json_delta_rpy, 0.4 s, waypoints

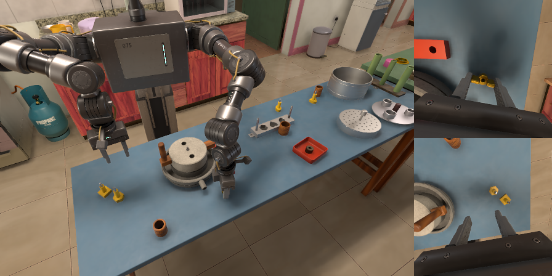R 504 -158 191, 0 0 -100, 20 -98 0, 53. L 621 193 17, 0 0 -100, 99 -11 0, 48. Base. Camera 1101 12 762, -71 17 -68, 26 97 -2

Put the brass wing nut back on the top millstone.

{"right": {"position": {"x": -0.3, "y": 0.2, "z": 0.2}, "rotation": {"roll": -0.2, "pitch": 0.2, "yaw": -0.2}}, "left": {"position": {"x": -0.9, "y": -0.7, "z": 21.3}, "rotation": {"roll": 0.0, "pitch": -0.1, "yaw": 0.0}, "grip": 0.35}, "base": {"forward": 0.0, "left": 0.0, "turn_left": -0.1}}
